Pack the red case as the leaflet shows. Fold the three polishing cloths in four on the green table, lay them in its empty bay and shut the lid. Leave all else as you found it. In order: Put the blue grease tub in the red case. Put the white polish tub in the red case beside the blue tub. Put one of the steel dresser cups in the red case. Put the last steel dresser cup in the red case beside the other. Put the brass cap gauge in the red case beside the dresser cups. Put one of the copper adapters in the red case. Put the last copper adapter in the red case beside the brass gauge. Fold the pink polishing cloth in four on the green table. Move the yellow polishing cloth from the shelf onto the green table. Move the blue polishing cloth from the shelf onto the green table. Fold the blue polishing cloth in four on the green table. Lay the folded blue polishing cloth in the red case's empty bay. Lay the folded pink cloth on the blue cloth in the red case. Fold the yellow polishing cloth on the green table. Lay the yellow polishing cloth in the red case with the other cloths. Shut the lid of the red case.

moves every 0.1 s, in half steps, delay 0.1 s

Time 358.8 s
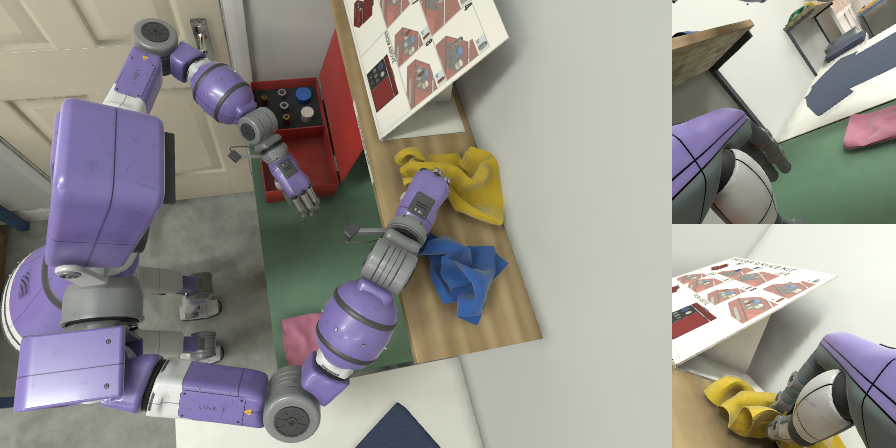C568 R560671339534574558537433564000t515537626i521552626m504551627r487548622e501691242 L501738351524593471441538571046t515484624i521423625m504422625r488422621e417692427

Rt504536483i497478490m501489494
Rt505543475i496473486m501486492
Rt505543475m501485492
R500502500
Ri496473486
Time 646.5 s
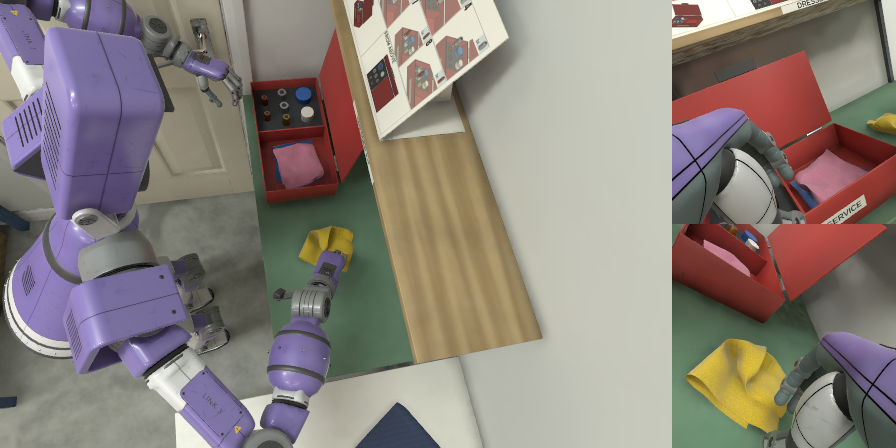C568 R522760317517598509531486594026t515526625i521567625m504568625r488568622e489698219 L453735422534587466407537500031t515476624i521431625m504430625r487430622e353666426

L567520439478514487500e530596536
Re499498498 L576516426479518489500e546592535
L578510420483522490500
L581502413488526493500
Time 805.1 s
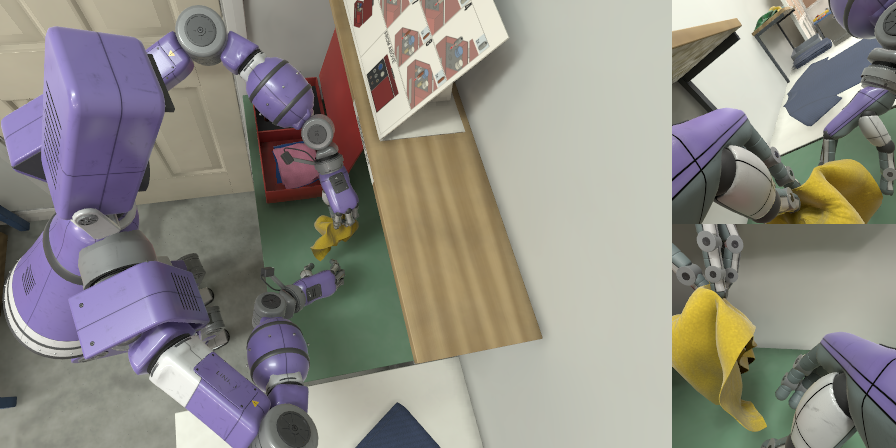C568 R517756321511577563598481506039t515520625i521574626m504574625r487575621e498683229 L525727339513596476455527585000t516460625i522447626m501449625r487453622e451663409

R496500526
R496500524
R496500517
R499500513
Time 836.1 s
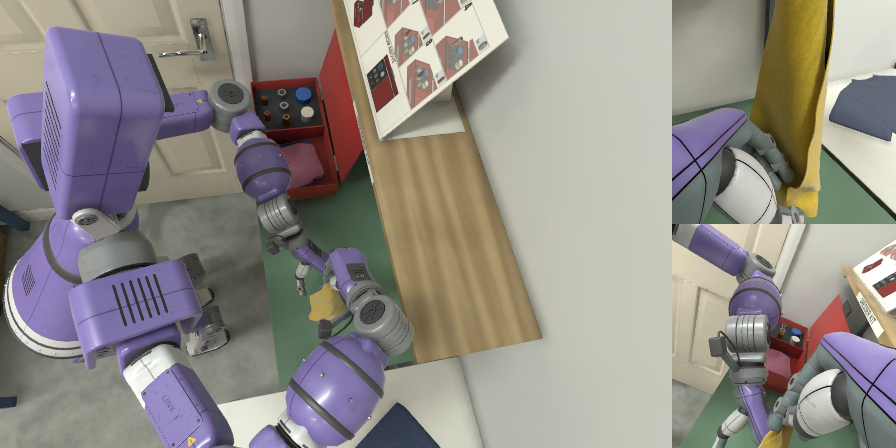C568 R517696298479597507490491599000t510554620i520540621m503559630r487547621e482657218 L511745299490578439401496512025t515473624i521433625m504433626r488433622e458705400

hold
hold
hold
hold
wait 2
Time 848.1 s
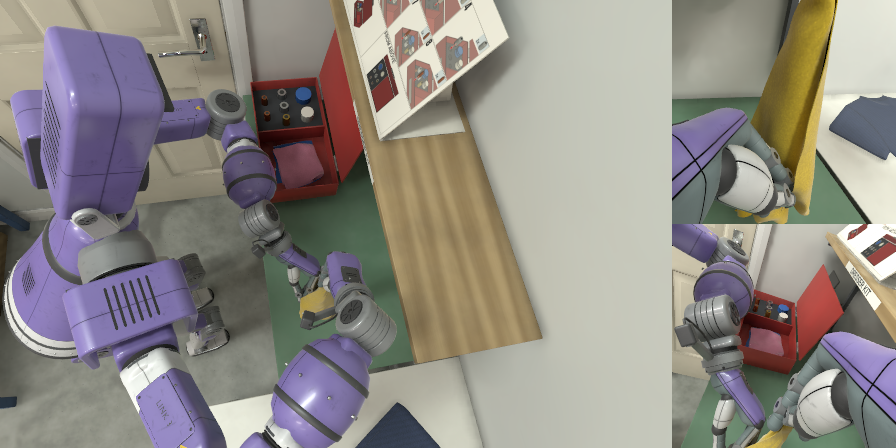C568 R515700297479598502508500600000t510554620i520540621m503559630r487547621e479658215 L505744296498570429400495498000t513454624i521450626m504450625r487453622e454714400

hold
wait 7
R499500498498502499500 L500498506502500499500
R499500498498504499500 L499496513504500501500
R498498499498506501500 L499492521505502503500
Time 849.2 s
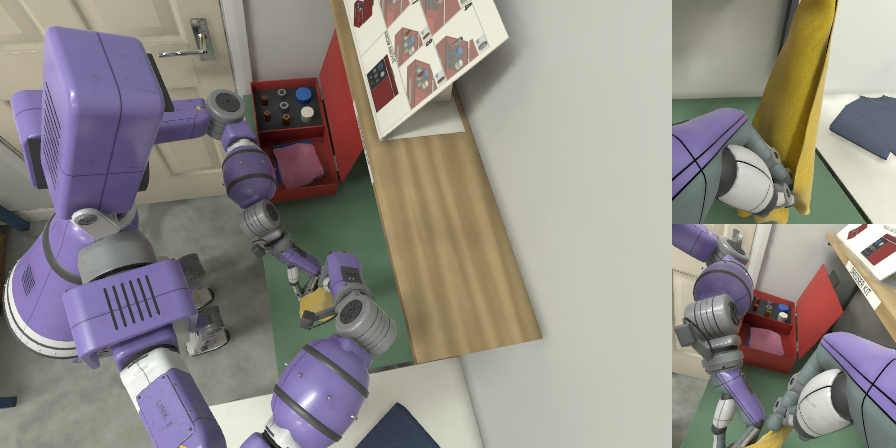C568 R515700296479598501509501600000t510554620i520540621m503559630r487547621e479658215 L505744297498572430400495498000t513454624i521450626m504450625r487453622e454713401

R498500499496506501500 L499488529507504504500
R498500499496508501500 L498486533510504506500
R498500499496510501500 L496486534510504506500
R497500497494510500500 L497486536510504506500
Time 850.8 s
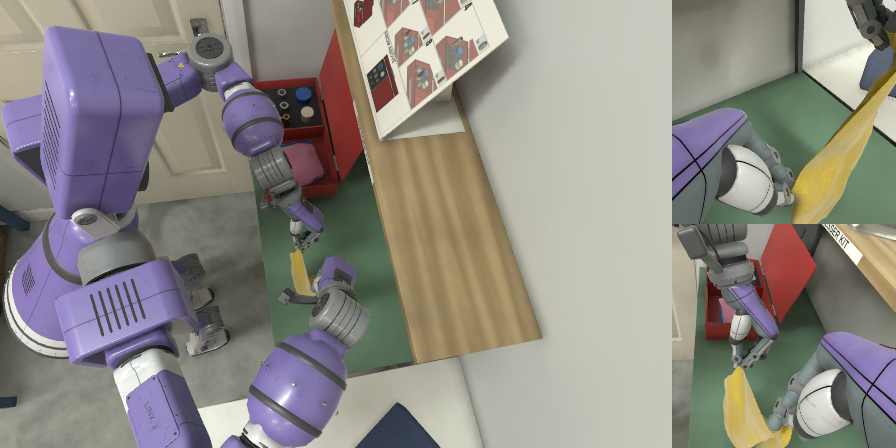C568 R511703294474596494542517589000t510554620i520540621m503559630r487547621e473653214 L502730326477588459403479509000t513453623i521449626m504450625r487453622e451683414

R495510497494516502500 L497476528514508505500
R494512500494518502500 L496476526516508506500
R494514500493518504500 L495478522516508506500
R494516502493516506500 L497478519516508506500
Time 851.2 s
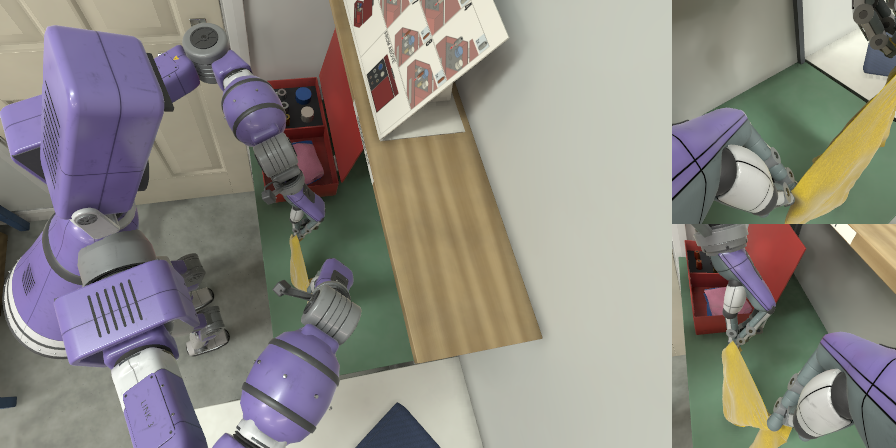C568 R510706294471595493553522582000t510554620i520540621m503559630r487547621e472649215 L501725332472591471404475512000t513453623i521449626m504450625r487453622e451677414

R493518504493516506500 L496480517514508507500
R493518504493518506500 L496480516514508505500
R493518504493518506500 L495480514516508504500t505472486
R493518504493518506500 L495480514516508504500
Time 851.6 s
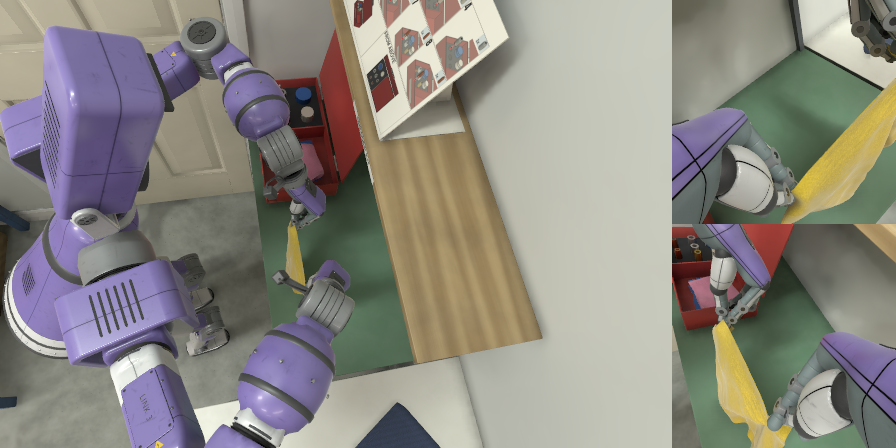C568 R508709295465594492562529573000t509554620i520540621m503559630r487547621e472645218 L500721336467593482406469515000t513453623i521449626m504450625r487453622e452672412

R493520504493518506500 L495482514514506505500e503472489
R493520504493518504500 L495480514514506505500e502470491
R494516502493516504500 L495482514512506505500
R496512501495512503500 L497486511509506504500
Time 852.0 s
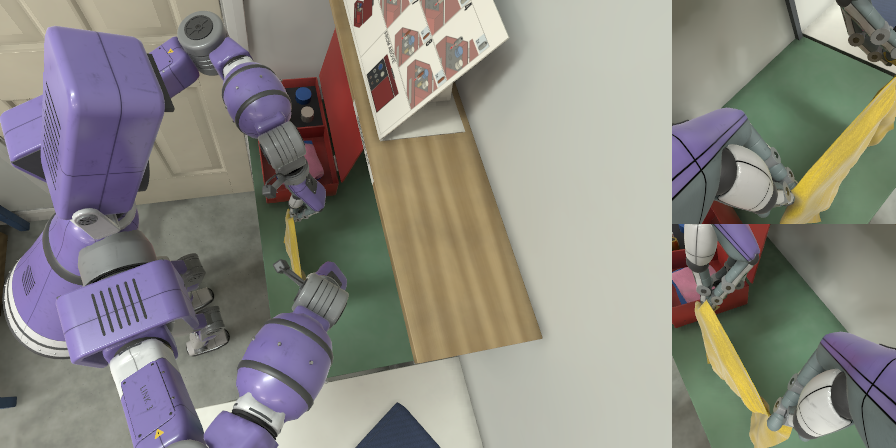C568 R506713296461592492569535563000t509554620i520540621m503559630r487547621e472640222 L498716339464593494408465516000t513452624i521448626m504450625r487453622e452667410

R498508501499506502500 L498492507507504502500
R498504501
R500502500500502500500
R500500500
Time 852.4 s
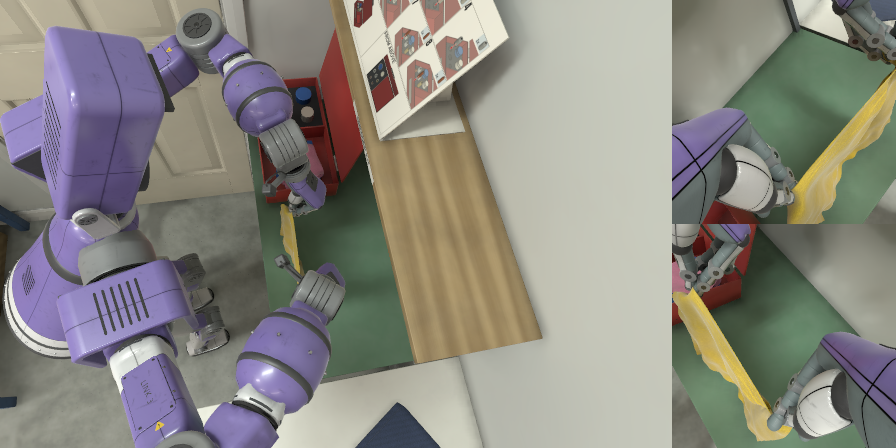C568 R506715296459591493571537559000t509554620i520540621m503559630r487547621e473640223 L498715340462593498409463517000t513452623i521448626m504450625r487453622e452666409

hold
hold
hold
hold
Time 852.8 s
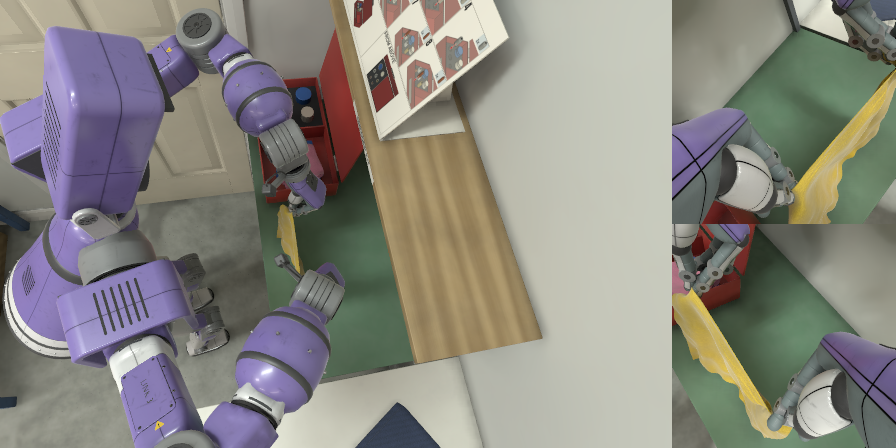C568 R506715296459591493572537559000t509554620i520540621m503559630r487547621e473639223 L498715340462593498409463517000t513452623i521448626m504450625r487453622e452666409

hold
hold
hold
hold
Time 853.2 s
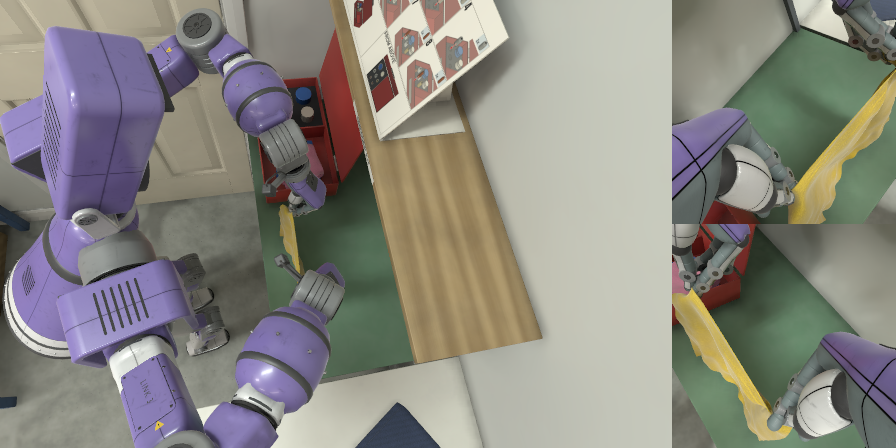C568 R506715296459591493572537559000t509554620i520540621m503559630r487547621e473639223 L498715340462593498409463517000t513452623i521448626m504450625r487453622e452666409

hold
hold
hold
hold
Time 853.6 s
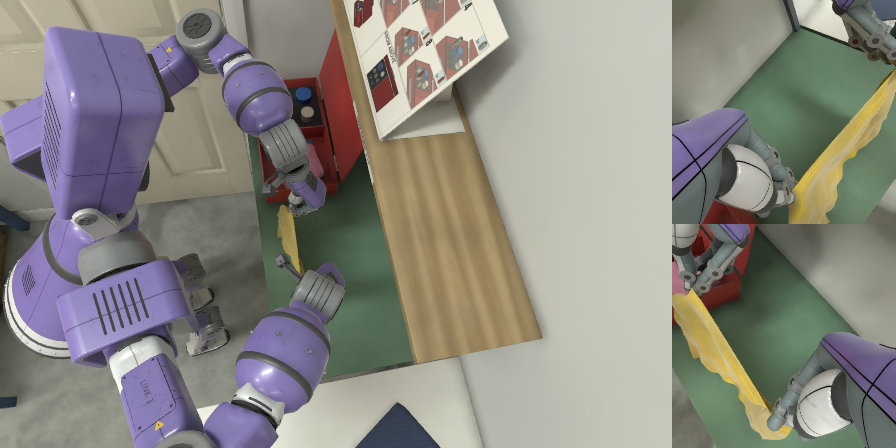C568 R506715296459591493572537559000t509554620i520540621m503559630r487547621e473639223 L498715341462593498409463517000t513452623i521448626m504450625r487453622e452666409

R504506499500502500500 L504504501
R509512502500504500500 L509512502
R516518506501506498500e510492514 L515520502499500498500
R523524509501508498500e513492517 L524524504499500496500
R527524509503506497500e516500514 L530522505498500494500
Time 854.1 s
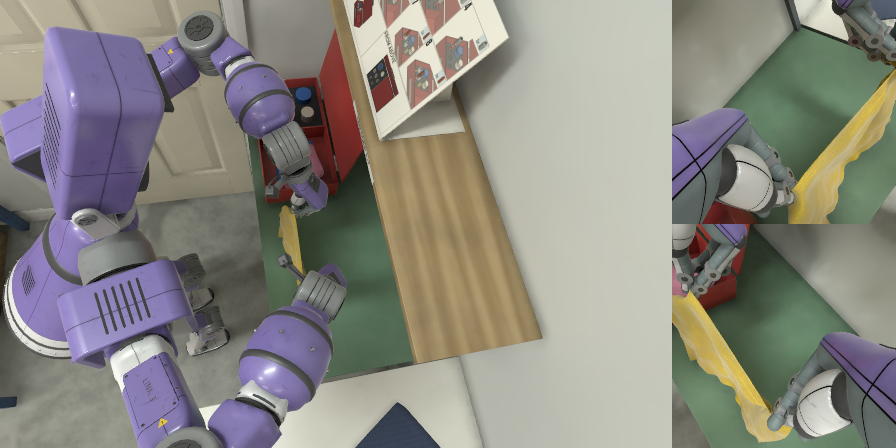C568 R509718297460591495575536556000t509554620i520540621m503559630r487547621e475638225 L501718341463593498408464517000t513452623i521448626m504450625r487453622e453668408

R533522508505504495500 L535520507500500492500
R539516506506502492500 L537518507500500492500
R539516506506500492500 L537518507498500492500
R539516506504500493500 L537516507497500490500
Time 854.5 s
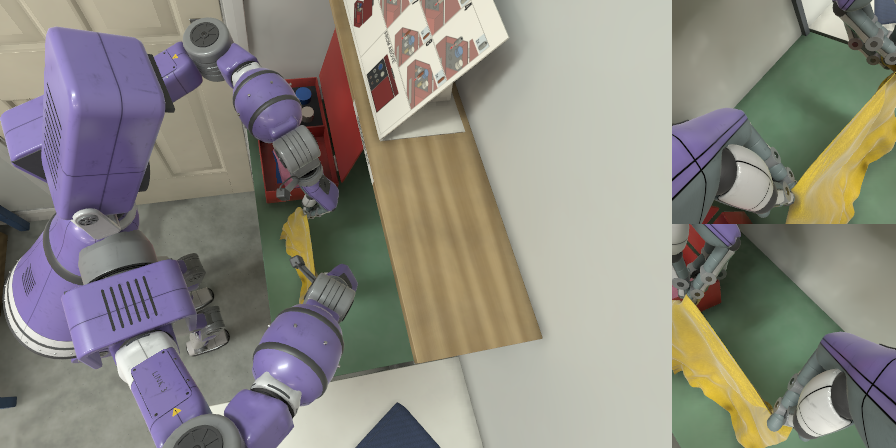C568 R516722299463593499577531556000t509554620i520540621m503559630r487547621e479641227 L508722342468595498407468517000t513452623i521448626m504450625r487453622e455672407

R537516507504500493500 L537516507497500490500
R537518507506500490500 L537518507499500490500
R536522505508500490500 L535520507499500490500
R534524504508500492500 L533524508499500488500e502512499
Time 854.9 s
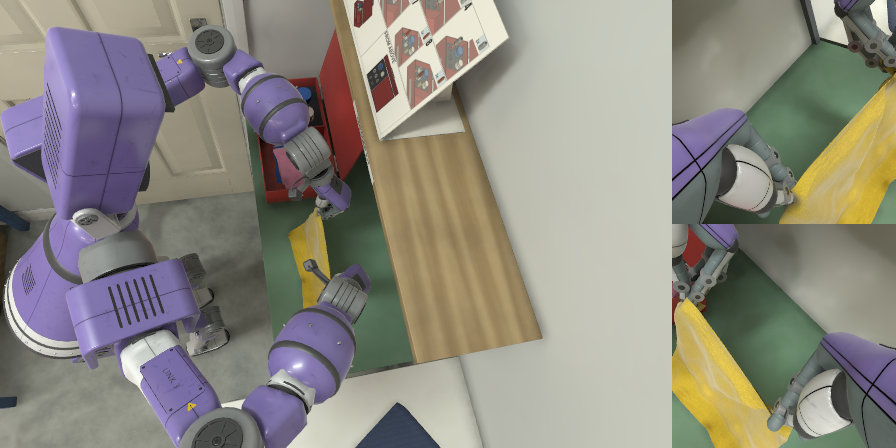C568 R525727300469595503579524557000t509554620i520540621m503559630r487547621e483643228 L518727344475597496404476517000t513452624i521449626m504450625r487453622e456675407

R530526505506502492500 L533526506497500488500e502512499
R531528506506502490500 L531528506497500488500
R531528506508500490500 L529530507499500488500
R532528504508500490500 L531528508499500488500
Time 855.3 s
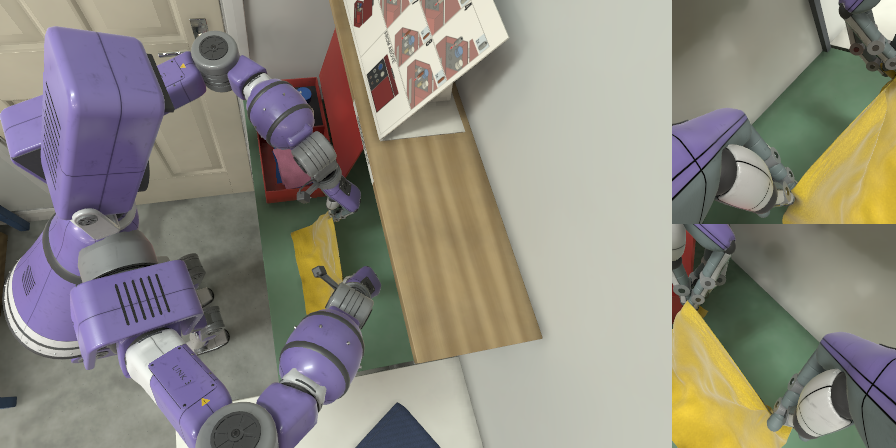C568 R531732301475596507580517558000t510554620i520540621m503559630r487547621e487646230 L524732345482598495403483518000t513452624i521449626m504450625r487453622e457679407

R530528503508500490500 L531528506497500488500
R530528505506500490500 L531530506497500488500
R530530505506500490500 L529530507499500490500
R530532505506500492500 L528532505499500490500
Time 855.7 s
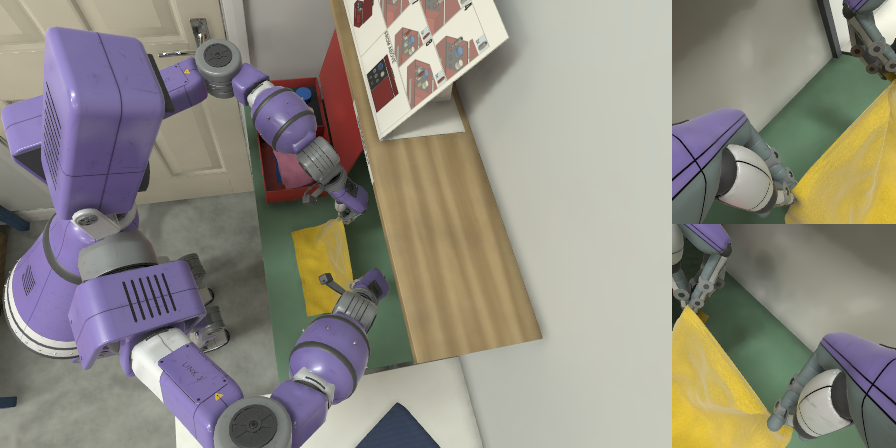C568 R539739303482598512581507559000t510554620i520540621m503559630r487547621e491649232 L532739346491599493402492518000t513452624i521449626m504450625r487453622e457684406

R528532505506500492500 L528530505497500490500
R528532503504500493500e521508526 L528532505498500492500
R528532503505500495500e522508527 L527534508498500492500
R528532505505502495500e521512526 L526532506500500492500
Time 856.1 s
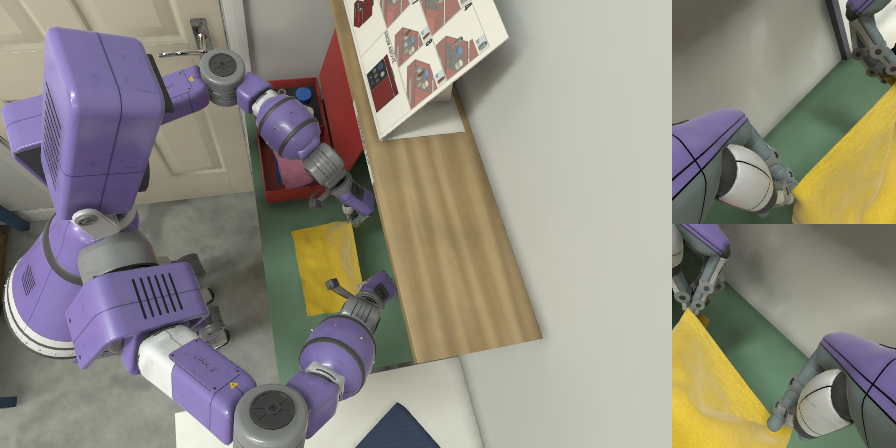C568 R545746304487598516581501559000t510554620i520540621m503559630r487547621e495652237 L538746347497600492402499518000t513453624i521449626m504450625r487453622e458689404

R528532505504502493500e522512529 L526532506500500492500
R528534503504500493500e524506535 L526534506498500492500
R528532503505498495500e524504543 L526532506498498492500
R528532503505500495500e523512540 L526534506498498492500
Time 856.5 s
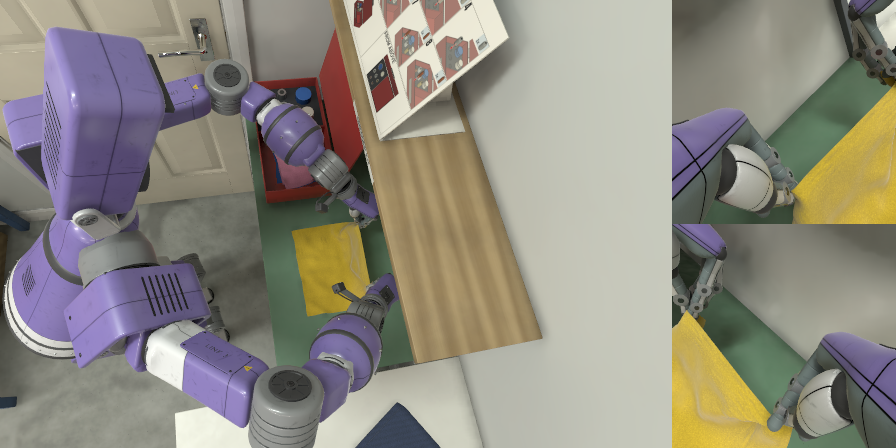C568 R550753305491598519581496559000t510554620i520540621m503559630r487547621e501654245 L543752348502600491402503518000t513453624i521449626m504450625r487453622e459694402

R530532503504502493500e520520528 L526534506498500492500
R529534501504502493500e520530520 L526534506500500492500
R528534503504500493500e518528520 L526534506500500492500
R524534504503500495500 L524534504498500492500
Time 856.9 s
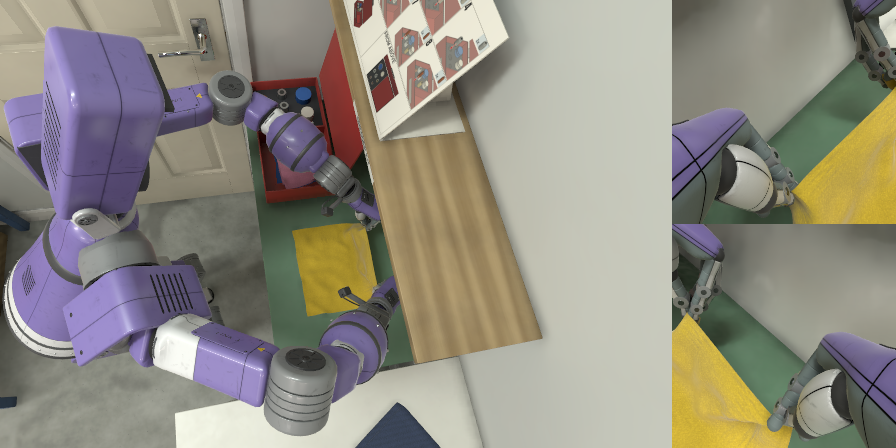C568 R556760306495597522581491558000t510554620i520540621m503559630r487547621e505660249 L549760349507599490402509518000t513453624i521449626m504450625r487453622e460699398

R522530505503500495500e514538505 L522532505498500492500
R517524502503500495500e509536494 L517524504
R512516499503500497500 L511516501t506472485
L504506501499500498500
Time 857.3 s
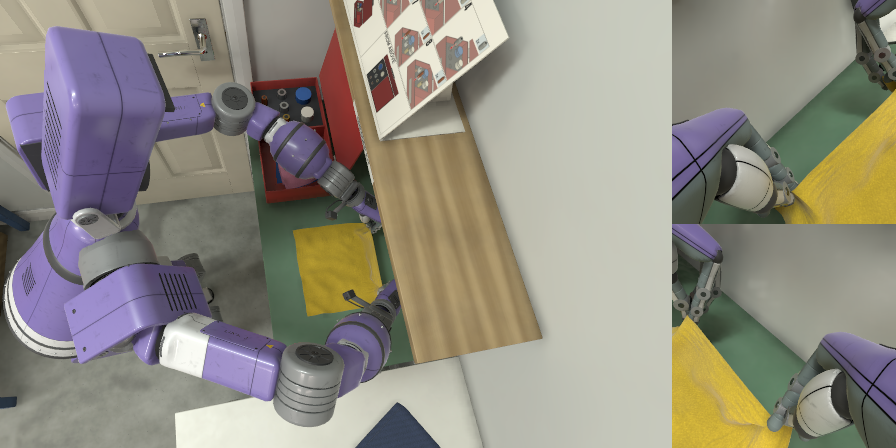C568 R561766306498597524580487558000t510554620i520540621m503559630r487547621e507667249 L554766350511599489402513518000t513453624i521449626m504450625r487453622e461703395

R502502499
hold
hold
R496496499 L496496501499498498500
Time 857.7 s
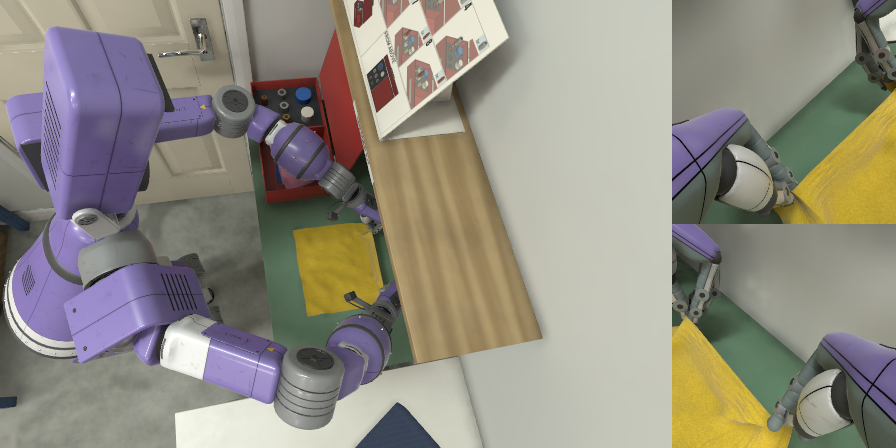C568 R561766306498597525580487558000t510554620i520540621m503559630r487547621e507667249 L554766350512599489403513518000t513453624i521449626m504450625r487453622e461704395

R489490499501502498500 L490490501499496498500
R481482499 L481482499499494498500
R475478498501502498500e491464504 L475478498499494496500
R470474497501502496500e487462499 L470474497499494496500
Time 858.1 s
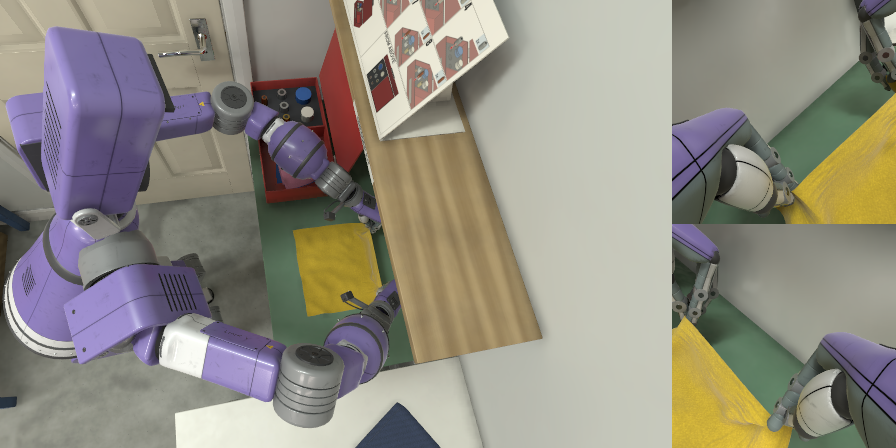C568 R558763306500597525581485557000t510554620i520540621m503559630r487547621e506662250 L551764350514598489402515515000t513453624i521449626m504450625r487453622e459703400

R468474496501502496500e486466493 L468474496499494496500
R466478495503502495500e484470488 L466476495500496494500
R463482493505502495500e485480481 L462482496500496494500e479498530
R461486492505500495500e486486477 L459486494498498494500e478502528
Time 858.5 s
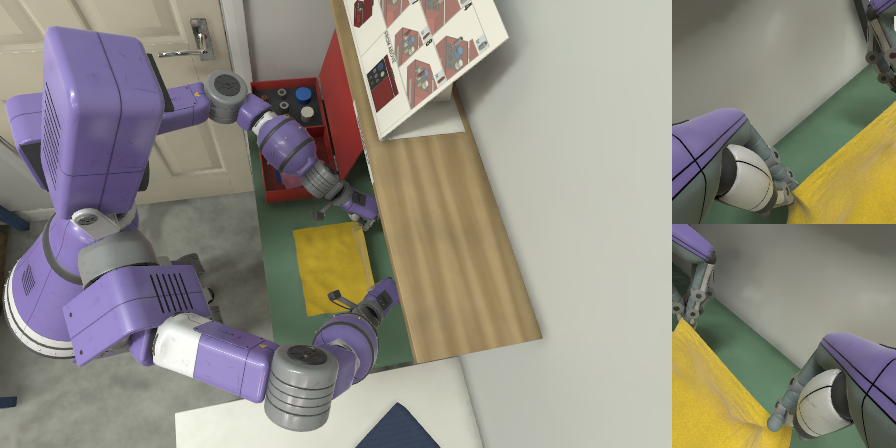C568 R550758305505596528581480555000t510554620i520540621m503559630r487547621e503655248 L543758349519598490403520511000t513453624i521449626m504450625r487453622e454702406

R461488492505500495500e487486481 L459488492498500492500e476506527
R461490494505500495500 L461490492498500492500
R459492494504500493500 L459492494500500492500
R459494492506500492500 L459496492499500490500
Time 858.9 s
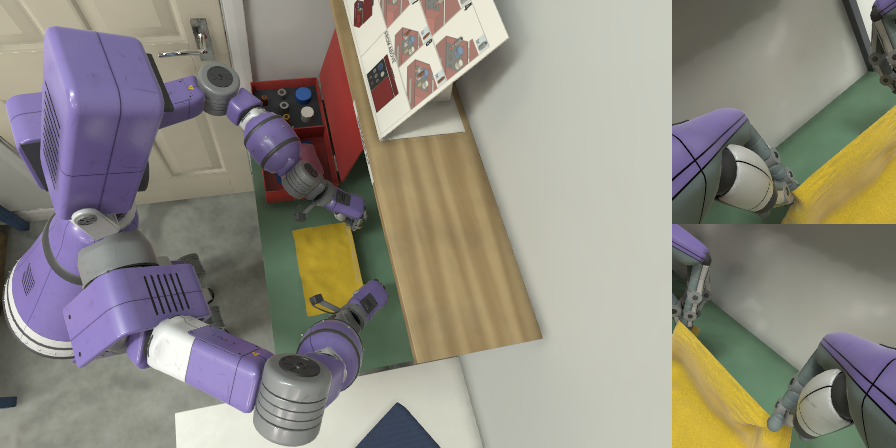C568 R542755304510595531580474554000t510554620i520540621m503559630r487547621e500652245 L534755348525596489404526510000t513453624i521449626m504450625r487453622e449704412

R461500492506498492500 L459502492497500490500
R461508492506498492500 L459508492497500490500
R461514492506500492500 L461514492499502490500
R461514494506500492500 L461516494499500490500e472526513
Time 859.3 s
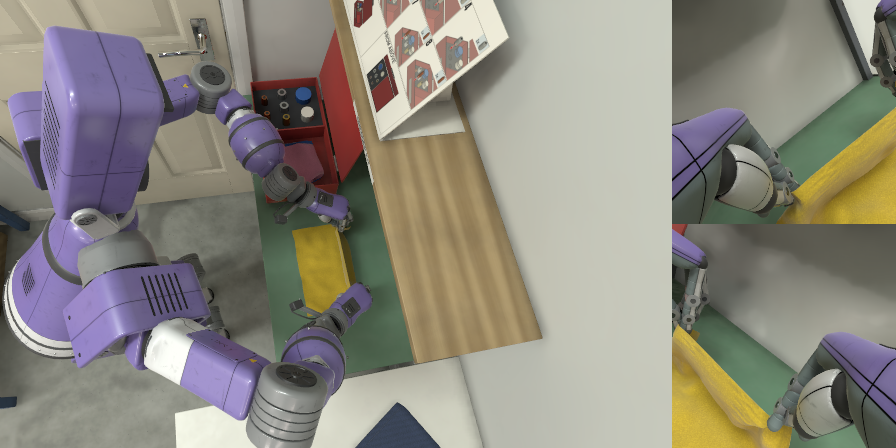C568 R534756302516592535578466553000t510554620i520540621m503559630r487547621e499655241 L526756346533594488406534510000t513453624i521449626m504450625r487453622e443711416

R461516492506500490500 L459516494499500490500
R461518492506500490500 L461516494499500490500
R463520493506500492500 L463520493499500490500
R466524495506500492500 L463524493499500490500
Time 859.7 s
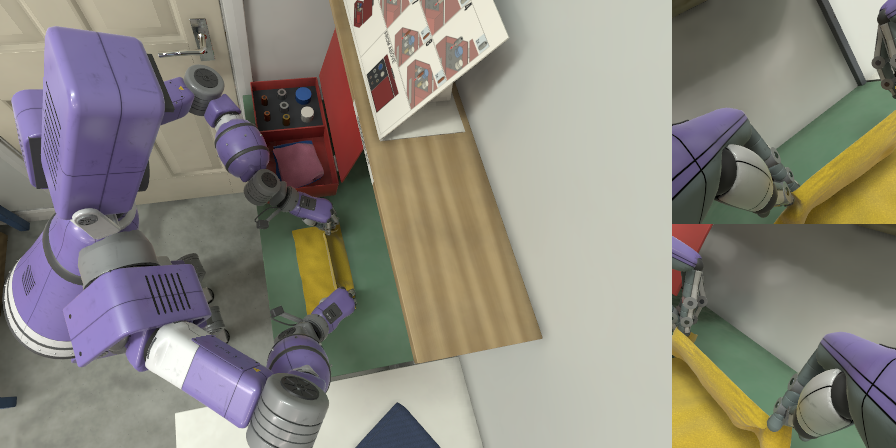C568 R526759301521590539575460552000t510554620i520539621m503558630r487547621e500661237 L519759345539591487409540510000t513453624i521449626m504450625r487453622e436717418

R467526494506500492500 L465526493497500490500
R469526494507500494500 L469528494498500492500
R474524494505500495500 L472526495500500492500
R481518497503498495500 L479520497
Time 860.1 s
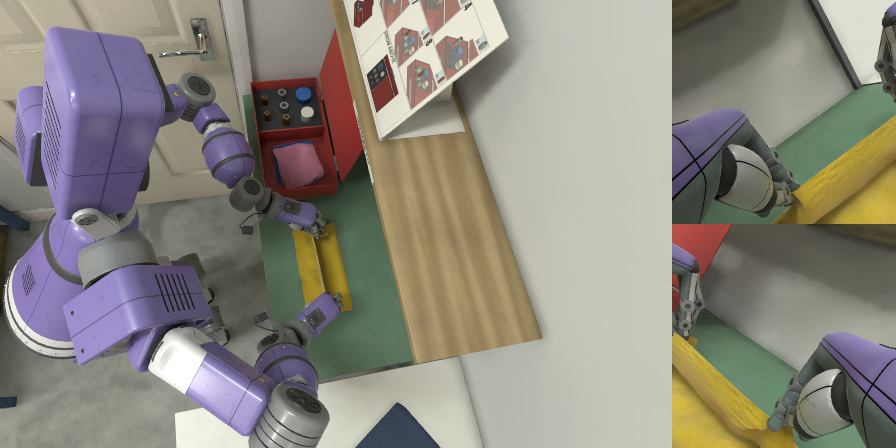C568 R519765300527586543573453550000t510554620i520539621m503558630r487547621e500671233 L511765343546588487412547509000t513453624i521449626m504450625r487453622e429725417

R487512497 L487514499499500496500
R493506498502500499500 L494506500
R498504499
hold
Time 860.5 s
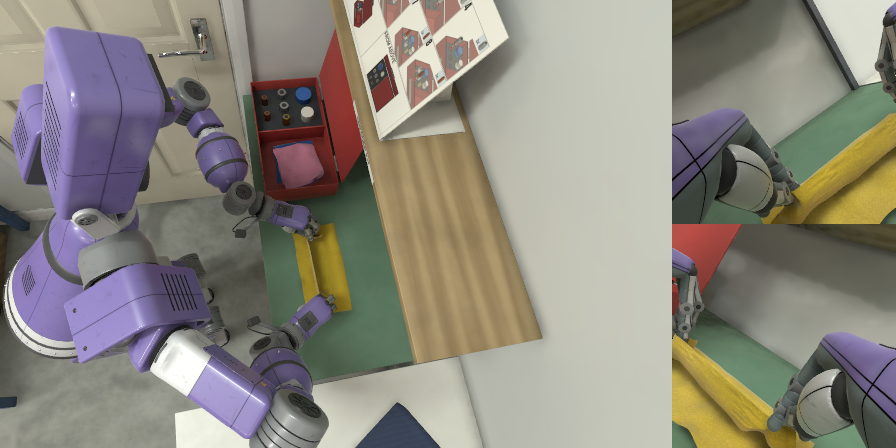C568 R517767299527586544572451549000t510554620i520539621m503558630r487547621e500674232 L509767343548587486413549509000t513453624i521449626m504450625r487453622e427727417

hold
hold
R498502501 L498502499e504494501
R496504501 L496504499e501496502
R494506500 L494506500
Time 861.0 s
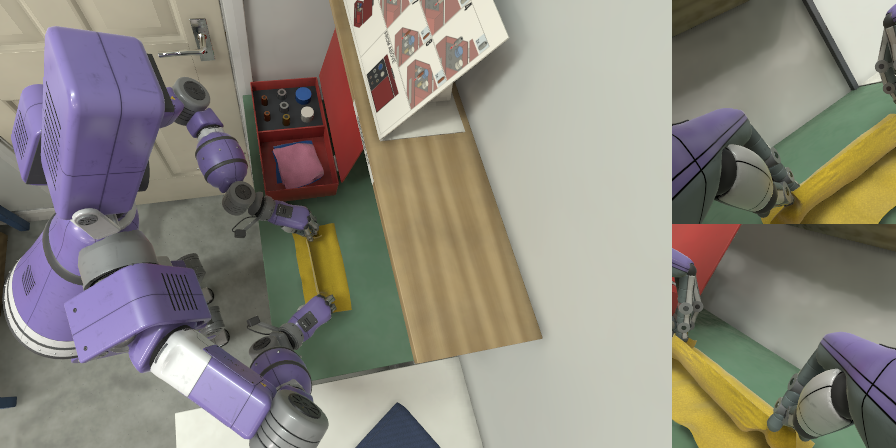C568 R517768300527586544572452549000t510554620i520539621m503558630r487547621e500675233 L509767343548587486413549509000t513453624i521449626m504450625r487453622e427726418

R491508498499500498500 L487508499499500498500
R487510497 L485510498
R487510497502498499500 L485510500499502498500
R487510499e503514505 L485510500
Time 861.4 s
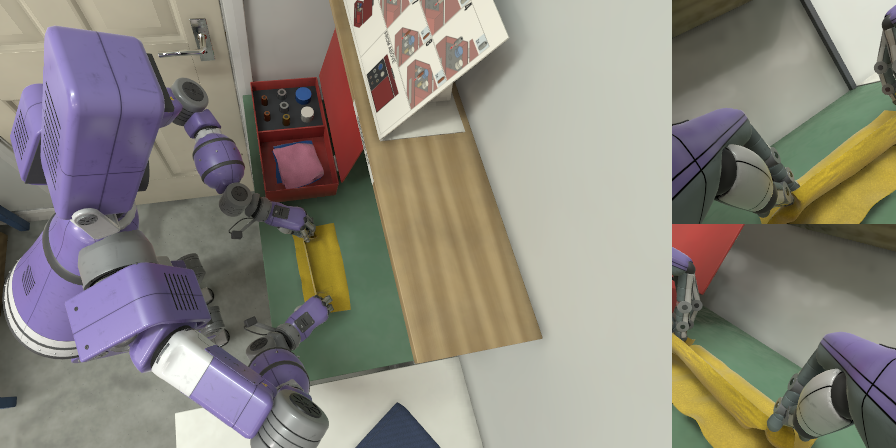C568 R514769299528585544572451550000t510554620i520539621m503558630r487547621e500677232 L506769343549586486414550510000t513453624i521449626m504450625r487453622e425728418

R487510499 L485512500499500498500
R489510499499500498500 L485510500
R491510498 L487510499
R491508498 L491508498
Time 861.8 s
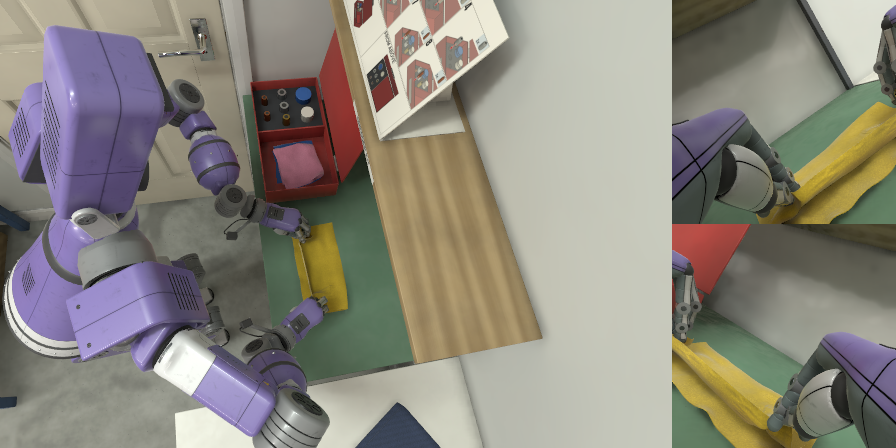C568 R512771299529585544571450550000t510554620i520539621m503558630r487547621e501680233 L503771343549586486414551510000t513452624i521449626m504450625r487453622e422730418

R494504500 L494504500
L496502501
hold
hold
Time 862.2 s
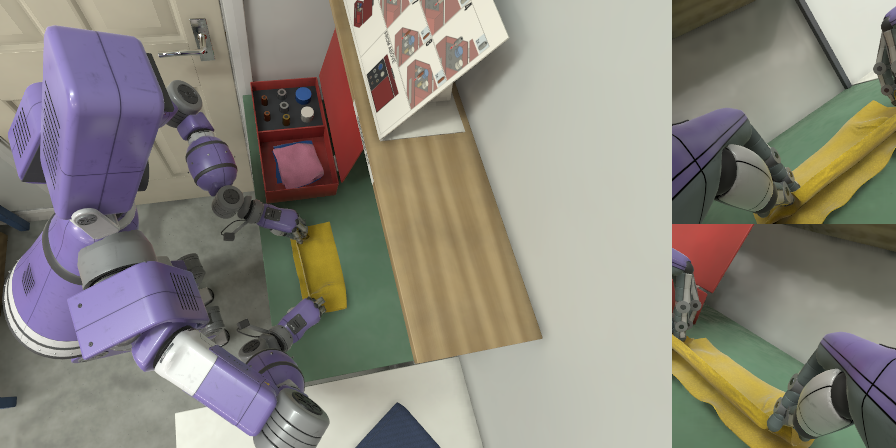C568 R511772299529585544571450550000t510554620i520539621m503558630r487547621e501681233 L502772343549586486414551510000t513452624i521449626m504450625r487453622e421730418

hold
Rt507503498i500501500m502488493r500502500 Lt505476488i498517492m500507496r500498500
Rt506490502i501512504m501497495r500509501 Lt503494496i499503498m500496499r500492500
Rt505476505i501526506m501510498r500520502 Lt502515501i500488500m500489500r499482500
Rt504473505i501528506m501511497r500520500 Lt503520501i500488499m500487500r500478501
Rt505467505i501528504m501510497 Lt503525502i500482500m500490500r500487500
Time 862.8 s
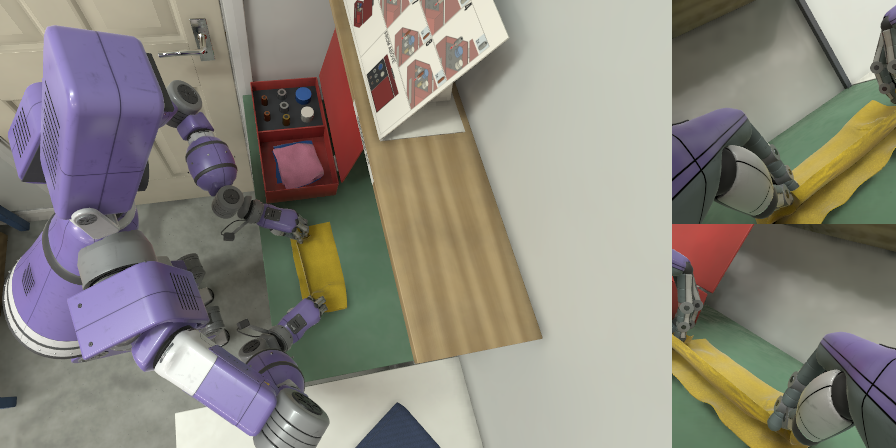C568 R511772299529585544571450550004t511541622i520554624m504567627r487565623e501681233 L502772343549586486414551510008t514463624i521441625m504440625r487436622e421730418

Rt505477502i500520501m501505498 Lt501514500i500490500m500492500
Rt502493500i500507500m500501500 Lt500505500i500495500
Rt500502500i500501500 Lt500499500
Li500501500
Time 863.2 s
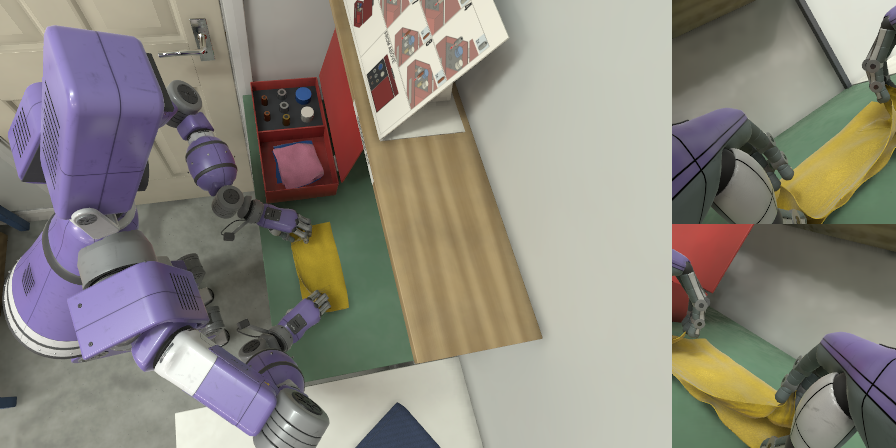C568 R511772299529585544571450550034t516521624i521571625m504571625r487570622e501681233 L502772343549586486414551510029t515476624i521431625m504432625r487431622e421730418

Ri500499500
hold
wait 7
R499500498 L498500501501502502500
R497502497497502505500 L494500502501504504500
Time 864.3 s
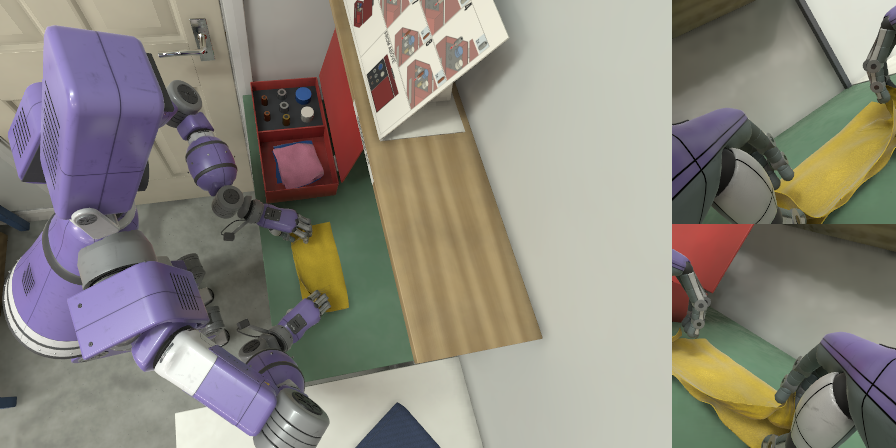C568 R511772299529585544571450550031t515524624i521570625m504570625r487570622e501681233 L502772343549586485414550510028t515475624i521432625m504432625r487431622e421730418

R495502495494502508500 L491500504504504507500
R492502494492502510500 L487502505503506512500
R492504492492504510500 L485502506504508515500
R492504492490504511500 L483502506504508515500
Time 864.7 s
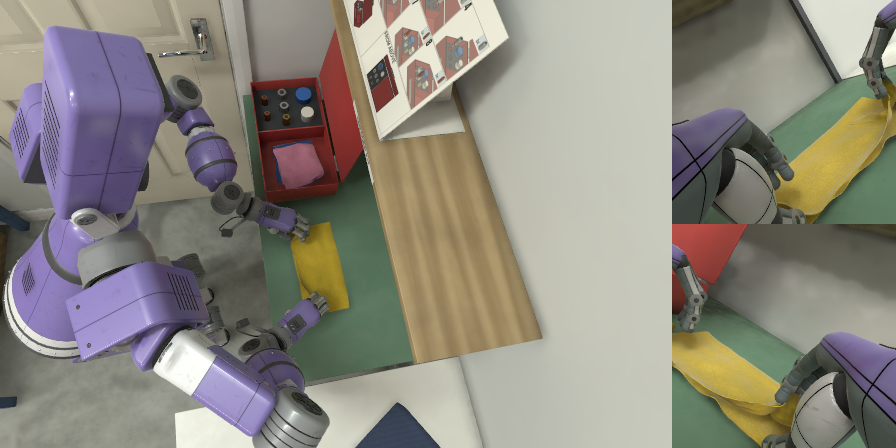C568 R509773297523589539576459550031t515524624i521570625m504570625r487570622e501678233 L498773344540591486411542516028t515475624i521432625m504432625r487431622e422726420

R489502490490504511500 L483502505504508515500
R489502490492504510500 L481500505504508514500
R490502492492504510500 L481500507505508511500
R490502492492502508500 L483500506504508509500e506474515
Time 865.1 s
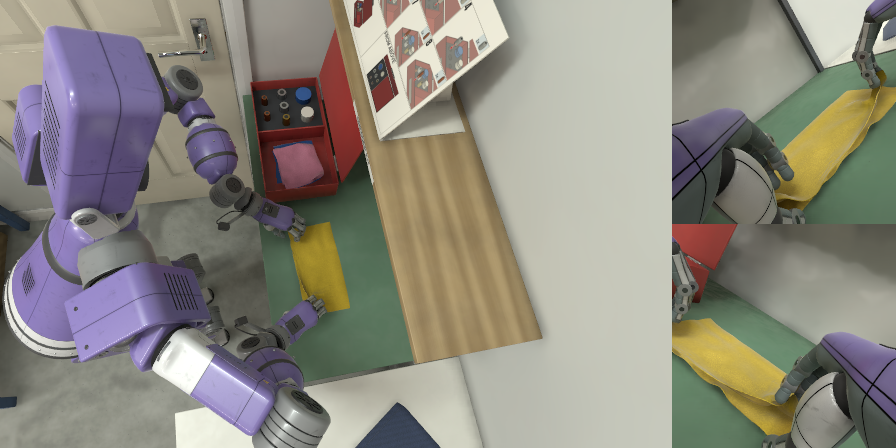C568 R507774295517593534580467550031t515524624i521570625m504570625r487570622e501675234 L494773345532594487408534522028t515475624i521432625m504432625r487431622e423721423

R492502494493502506500 L485498506502506508500
R492502494493502506500 L485500506502506508500
R493502496495502505500 L487500505503506505500
R495502497 L492500502
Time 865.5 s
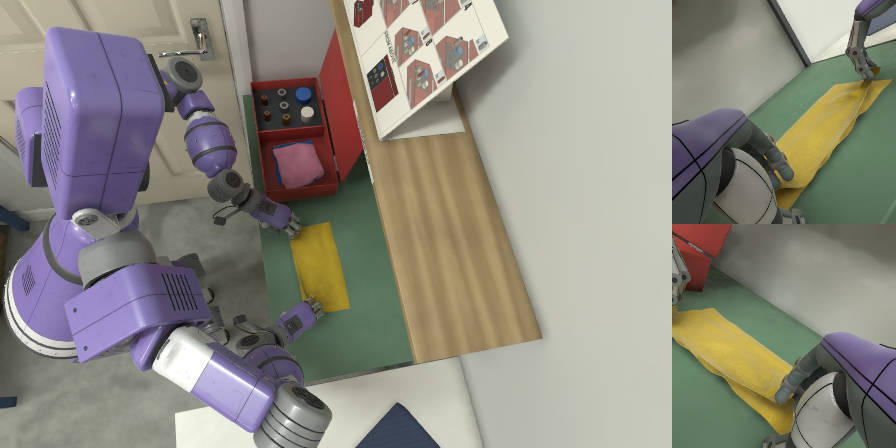C568 R505774294513595529582473550031t515524624i521570625m504570625r487570622e502673235 L491773347526596488408529527028t515475624i521432625m504432625r487431622e423717426

R498500499499500502500 L496500501
R499500498
hold
hold
Ri500505500
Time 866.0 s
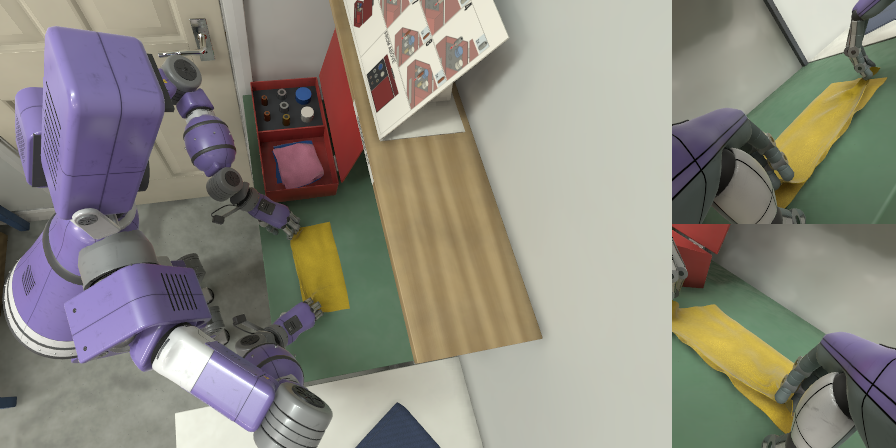C568 R505774293512595528582474551031t515524624i521570625m504570625r487570622e502672235 L491773347526596488408528527028t515475624i521432625m504432625r487431622e423717426

Ri500508501
Ri500508501
Ri500508500
Ri500506500
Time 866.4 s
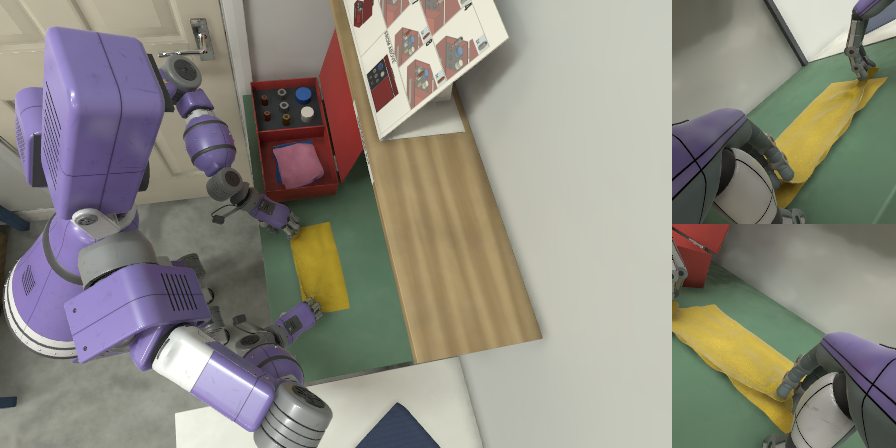C568 R505774293513595528582474551036t515524624i521580626m504570625r487570622e502672235 L491773347526596488408528527028t515475624i521432625m504432625r487431622e423717426

Ri500506500
Ri500506500
Ri500505499
Ri500504499
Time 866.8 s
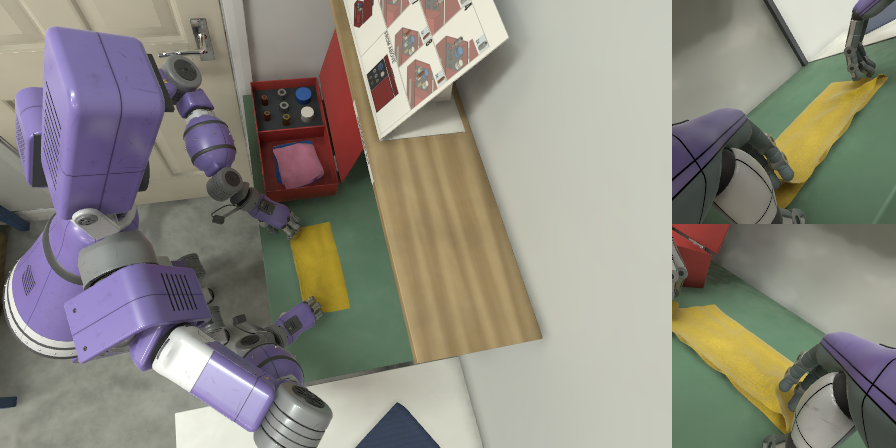C568 R505774293513595528582474551040t515524624i521587626m504570625r487570622e502672235 L491773347526596488408528527028t515475624i521432625m504432625r487431622e423717426

hold
hold
Lm500506501
Lm500508500
Lm500509499
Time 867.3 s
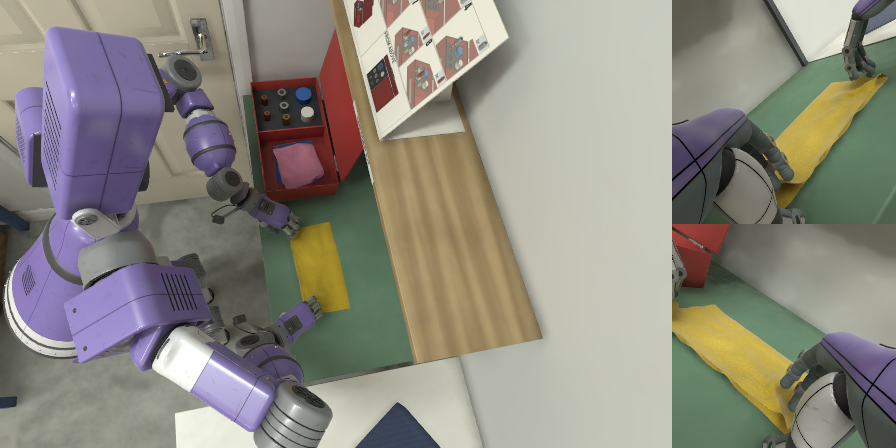C568 R505774293513595528582474551041t515524624i521590625m504570625r487570622e502672235 L491773347526596488408528527026t515475624i521432625m504437626r487431622e423717426

Lm501510497
Lm501510497
hold
hold
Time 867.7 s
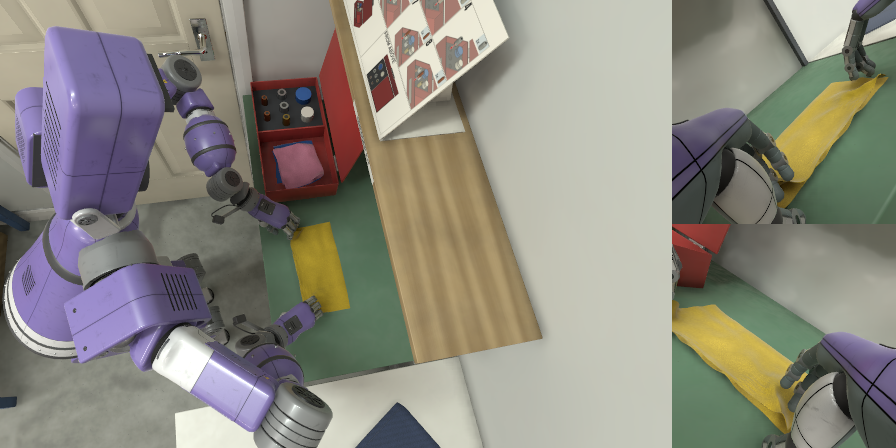C568 R505774293513595528582474551041t515524624i521590625m504570625r487570622e502672235 L491773347526596488408528527020t515475624i521432625m504449623r487431622e423717426

hold
hold
R500496500 L498498501501500502500
R502492499500498500500 L498494501501502502500
R502484499 L495490503501504504500
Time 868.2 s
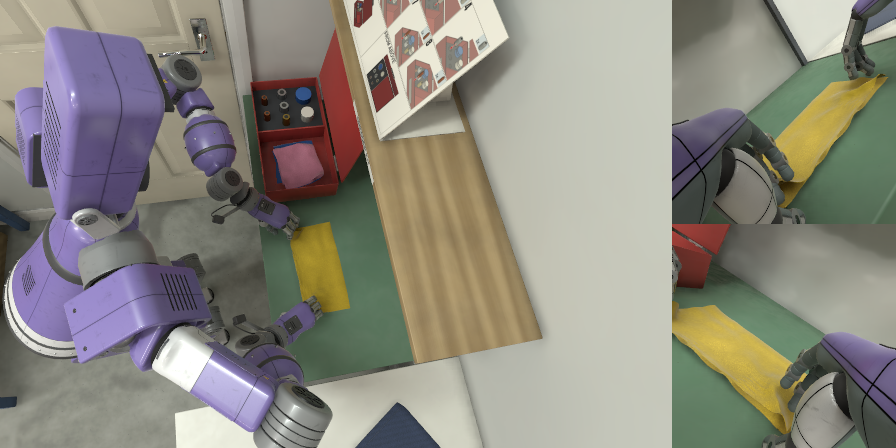C568 R505773293512595529582474551041t515524624i521590625m504570625r487570622e501671235 L490773347525596488408528528019t515475624i521432625m505449622r487431622e423716426

R504480499500496500500e498472507 L493486506503504505500
R506476498499494498500 L493484504503504503500
R508476498498492499500 L497484503503504503500
R510476499498490501500 L499486502503504503500
